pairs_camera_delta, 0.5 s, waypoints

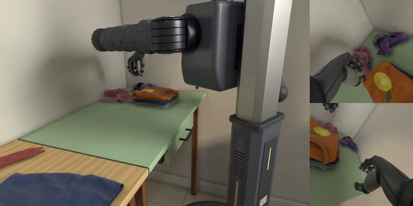R 229 -111 1320, -17 81 56, -56 -54 62, 45, tips 15 17 124, 21 77 125, 4 77 125, -13 77 122, -28 79 109. L -89 -168 1277, 10 96 26, 72 11 -69, 14, tips 15 -32 125, 21 -62 125, 4 -62 125, -13 -62 121, -27 -64 109. Base. Camera 1201, -4 -95 -31

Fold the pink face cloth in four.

R: position x=-7 y=-5 z=+1 rotation rx=-0.1 ry=-0.2 rz=-0.4 grip=+1 thumb thumb_x=+0 thumb_y=-1 thumb_z=+0 index index_x=+0 index_y=+0 index_z=+0 middle middle_x=+0 middle_y=+1 middle_z=+0 ring ring_x=+0 ring_y=+0 ring_z=+0 little little_x=+0 little_y=+0 little_z=+0 | L: position x=-6 y=+4 z=+2 rotation rx=+0.5 ry=+5.9 rz=+2.3 grip=+16 thumb thumb_x=+0 thumb_y=+8 thumb_z=+0 index index_x=+0 index_y=-8 index_z=+0 middle middle_x=+0 middle_y=-8 middle_z=+0 ring ring_x=+0 ring_y=-8 ring_z=+0 little little_x=+0 little_y=-8 little_z=+0 | base forward=+0 left=+0 turn_left=+0.0
